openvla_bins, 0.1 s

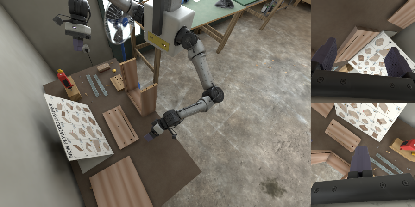R -375 -267 691, -18 93 31, -97 -22 8, 0. L -26 175 844, -64 57 52, -37 37 -85, 94. Base. Camera 1700, 5 -53 -85

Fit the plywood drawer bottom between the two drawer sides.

128 128 128 128 128 128 1 116 142 125 105 120 136 255 128 128 128
